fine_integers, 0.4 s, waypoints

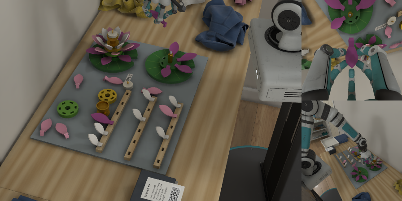R 492 -251 227, 22 -21 -95, 97 -9 24, 45, tips 0 -35 145, 33 -11 146, 11 16 145, -22 30 147, -18 -6 146. Base. Camera 486 1228 1246, 0 -71 -71, -100 -3 3
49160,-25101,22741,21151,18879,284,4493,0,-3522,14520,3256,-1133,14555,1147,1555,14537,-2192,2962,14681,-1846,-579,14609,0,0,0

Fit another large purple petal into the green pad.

48752,-25594,22811,21173,18873,375,3012,0,-3235,14421,2778,-915,14459,916,993,14245,-2179,2932,14672,-1218,-432,14322,-247,-269,-2
